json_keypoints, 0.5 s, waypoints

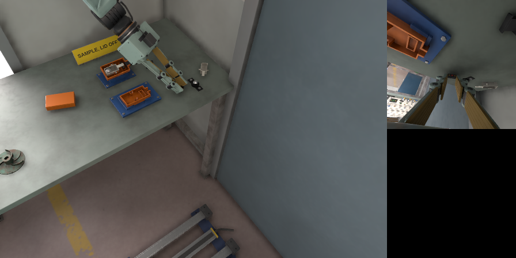R 859 372 34, 39 -64 -66, 86 52 0, 27. Camera 403 -267 835, 38 44 -81, 80 -59 6
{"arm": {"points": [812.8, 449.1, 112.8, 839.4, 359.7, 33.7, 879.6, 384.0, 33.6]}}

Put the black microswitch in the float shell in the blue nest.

{"arm": {"points": [847.8, 408.2, 145.7, 838.4, 354.3, 36.8, 879.7, 363.8, 36.8]}}
